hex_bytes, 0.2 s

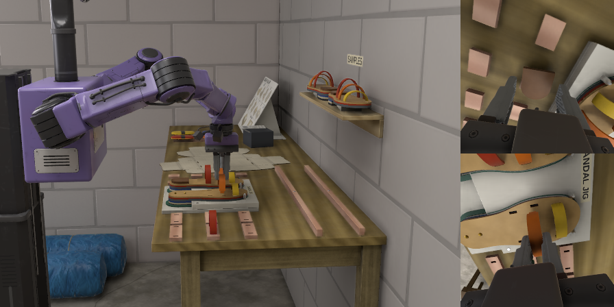R -27 422 1626, 0 100 -1, 100 0 8, 17. L -29 475 1879, 0 100 0, 25 0 -97, 60. Base. Camera 520, 0 21 98, 100 0 0

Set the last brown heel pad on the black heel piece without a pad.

80C800808800800800FF18008008008008008005B6800800800
